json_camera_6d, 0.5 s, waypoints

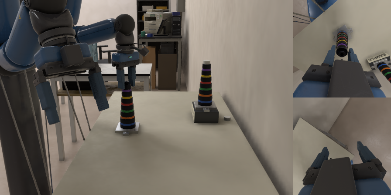R -127 24 566, 29 96 -3, -75 21 -63, 94. L -77 -51 1153, 1 95 30, 71 -22 67, 42. Base. Camera 480, -1 -95 -30
{"right": {"position": [-0.127, 0.024, 0.566], "rotation": [0.594, -0.208, -0.777, -0.750, 0.206, -0.629], "gripper": 0.094}, "left": {"position": [-0.077, -0.051, 1.153], "rotation": [-0.705, -0.204, 0.680, 0.709, -0.218, 0.670], "gripper": 0.042}, "base": [0.000, 0.000, 0.000]}

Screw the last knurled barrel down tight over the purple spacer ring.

{"right": {"position": [-0.127, 0.024, 0.566], "rotation": [0.594, -0.208, -0.777, -0.750, 0.206, -0.628], "gripper": 0.094}, "left": {"position": [-0.077, -0.052, 1.153], "rotation": [-0.705, -0.204, 0.679, 0.709, -0.218, 0.671], "gripper": 0.024}, "base": [0.000, 0.000, -0.001]}
